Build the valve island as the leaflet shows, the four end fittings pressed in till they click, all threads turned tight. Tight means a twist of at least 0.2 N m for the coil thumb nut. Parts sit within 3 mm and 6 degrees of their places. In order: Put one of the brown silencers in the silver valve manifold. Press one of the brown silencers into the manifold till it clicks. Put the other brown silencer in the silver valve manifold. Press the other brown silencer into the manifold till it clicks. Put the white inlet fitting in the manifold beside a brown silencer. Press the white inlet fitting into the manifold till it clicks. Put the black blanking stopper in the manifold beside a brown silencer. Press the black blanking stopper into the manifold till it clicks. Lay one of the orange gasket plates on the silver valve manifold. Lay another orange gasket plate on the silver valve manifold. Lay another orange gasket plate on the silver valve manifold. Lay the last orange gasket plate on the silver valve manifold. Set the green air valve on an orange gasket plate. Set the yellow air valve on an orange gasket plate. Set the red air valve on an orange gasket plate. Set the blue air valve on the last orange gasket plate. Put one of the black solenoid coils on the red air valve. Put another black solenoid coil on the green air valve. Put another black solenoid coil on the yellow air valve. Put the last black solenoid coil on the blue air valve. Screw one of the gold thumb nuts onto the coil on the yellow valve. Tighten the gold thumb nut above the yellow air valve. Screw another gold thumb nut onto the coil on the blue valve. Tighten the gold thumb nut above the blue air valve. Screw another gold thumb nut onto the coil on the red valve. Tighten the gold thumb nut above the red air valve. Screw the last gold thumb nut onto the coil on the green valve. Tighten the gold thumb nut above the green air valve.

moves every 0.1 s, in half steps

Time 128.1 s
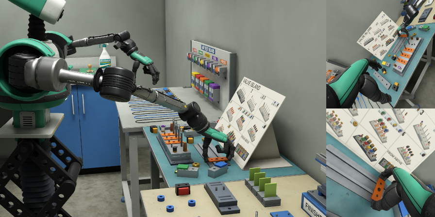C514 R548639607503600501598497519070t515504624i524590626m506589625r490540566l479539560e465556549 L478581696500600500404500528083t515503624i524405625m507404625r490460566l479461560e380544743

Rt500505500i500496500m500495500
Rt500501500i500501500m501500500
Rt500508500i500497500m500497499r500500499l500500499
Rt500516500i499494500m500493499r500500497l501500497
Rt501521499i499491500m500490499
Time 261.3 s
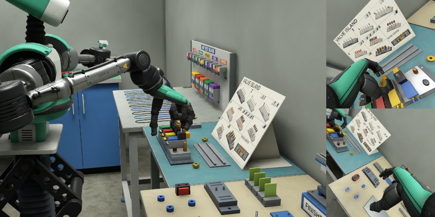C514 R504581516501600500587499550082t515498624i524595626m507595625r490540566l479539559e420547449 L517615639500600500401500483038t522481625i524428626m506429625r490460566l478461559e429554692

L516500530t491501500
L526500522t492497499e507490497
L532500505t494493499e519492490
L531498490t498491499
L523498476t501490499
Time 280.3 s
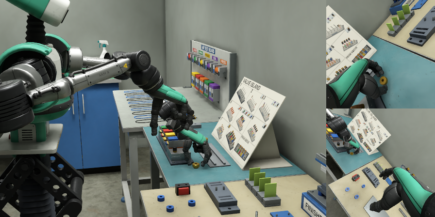C514 R504581516501600500587500550082t515498624i524595626m507595625r490540566l479539559e420547449 L528639594499600500400499510032t515477624i524429625m506429625r490460566l479461560e457558661

hold
hold
hold
Lt500496500i500504500m500504500
hold
Lt500496500m500504500
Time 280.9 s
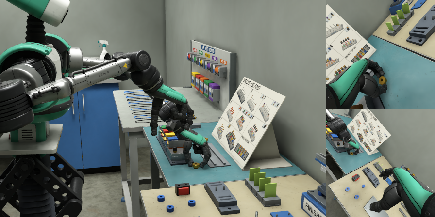C514 R504581516501600500587500550082t515498624i524595626m507595625r490540566l479539559e420547449 L528640594499600500400499510026t516474624i524433625m506433625r490460566l479461560e457558661

Lt499496500i500504500m500504500
Lm500504500
Lt500496500i500504500m500505500
Lt500501500i500504500m500499500
Li500502500m500499500
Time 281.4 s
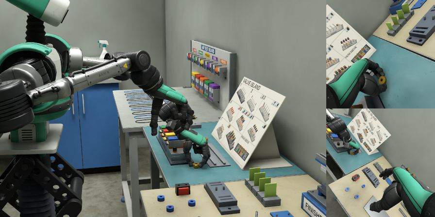C514 R504581516501600500587500550082t515498624i524595626m507595625r490540566l479539559e420547449 L528640594500600500400500510021t515472625i524437625m506436625r490460566l479461560e457558661

Lt501491498i499502499m500504498r500500499l500500499
Lt502484495i499504498m500508497r500500497l500500497
L498488500t501489497i499502499m500505498e502488502
L498466500t501489497i499505499m500506498r500500497e500476508
L496444509498488500500t500488497i499507499m500507498r500500497l501499498e497468516
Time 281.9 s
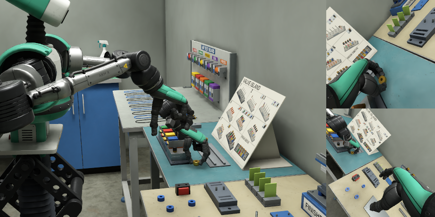C514 R504581516501600500587500550082t515498624i524595626m507595625r490540566l479539559e420547449 L528638594500600500400500509018t516470624i524436625m506436625r490460563l478460557e457556661

L490430527498470500500t500487496i499507498l501499498
L484428546500448500500r500500497l501499498
L478436557502434500500t501484495i499507497m499508496r500499497l500500498
L476444562500426500500t502482494i499508497m499510496l500500498e496476511
L474448566500422500500t502481494i499509497r500499497l500500498e496476509
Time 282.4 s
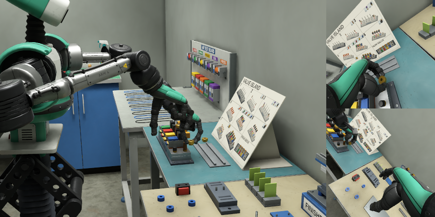C514 R504581516501600500587500550082t515498624i524595626m507595625r490540566l479539559e420547449 L523620607501600499408500460017t515469624i524437625m506437625r490459559l478459553e455550667

L476448566502420502500l500499498e499480504
L474448566502422502500m500510496r500499498l500499498e500484502
L476450564502424502500e500486500
L476452562502426500500e497486503
L479468551502438502500r500499499
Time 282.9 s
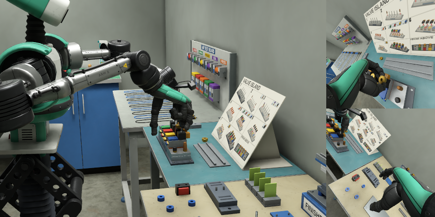C514 R504581516501600500587500550082t515498624i524595626m507595625r490540566l479539559e420547449 L518609621501600499446500416017t515469624i524438625m506437625r490458557l478458551e454545668

L486490536502458502500
L494502519500476502500
L496506507
hold
L498500502502500500500t501484495i498507498m500509496
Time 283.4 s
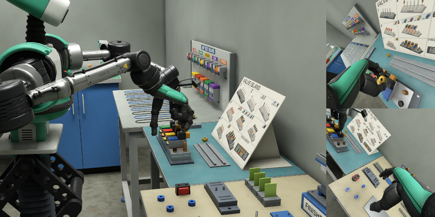C514 R504581516501600500587500550082t515498624i524595626m507595625r490540566l479539559e420547449 L516608626500600500465500406017t515469624i524438625m506437625r490457556l478458551e454546668

Lt501487496i498506498m500507497
hold
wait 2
L504504493
L504508489
L502510490
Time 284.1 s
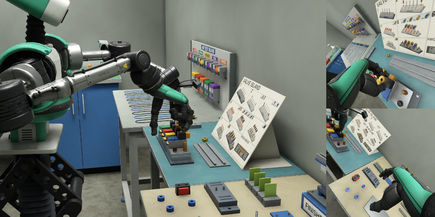C514 R504581516501600500587500550082t515498624i524595626m507595625r490540566l479539559e420547449 L516609625500600500465500406017t515469624i524437625m506437625r490457556l478458551e455547667

L500510500
L499512506
L496512509
L497512505
L500514500
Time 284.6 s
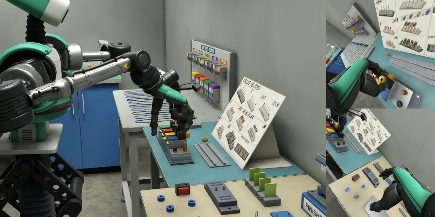C514 R504581516501600500587500550082t515498624i524595626m507595625r490540566l479539559e420547449 L516612626500600500465500406017t515469624i524437625m506437625r490457556l478458551e454548667

L501514496
L500514498500506500500
L500508500500538500500e484490525
L500502502500574500500e466480552
L502498500498596500500m500508497
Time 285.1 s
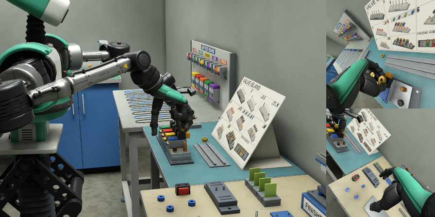C514 R504581516501600500587500550082t515498624i524595626m507595625r490540566l479539559e420547449 L516615626499600500443500418017t515470624i524437625m506437625r490457556l478458551e452547672

L502498500500600500500t501485496
L502498500500602500500t501482494i499508498m500509496e439486567
L502500500500596498500t501480494m500510496
L502498500498562498500
Lt501480493
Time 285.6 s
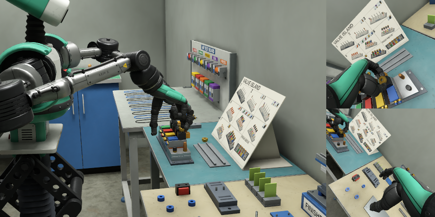C514 R504581516501600500587499550082t515498624i524595626m507595625r490540566l479539559e420547449 L516615626500600501402500479017t515470624i524438625m506438624r490457556l478458551e439545686

L502498498500504500500
hold
hold
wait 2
L504500501t500490497i499504499m500505498
L506500501t500501500i500501500m500501500
